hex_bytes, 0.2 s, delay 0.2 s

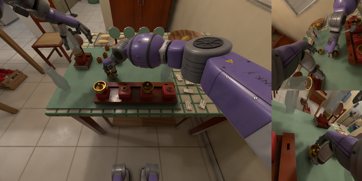R -146 441 423, 0 100 -1, -79 0 62, 49, tips 15 14 125, 24 78 126, 6 77 126, -10 40 66. L -265 258 443, 0 100 0, -82 0 -58, 91, tips 15 6 125, 24 -100 126, 6 -100 125, -10 -40 66. Base. Head 0 56. Camera 483, 0 82 57, 100 0 0

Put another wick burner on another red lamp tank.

8008007B6800800800AC28178BA7AD7F37A27E08007A67DC8008007F38008008008008008000E8800800800800800800800800800800800800800800800800800
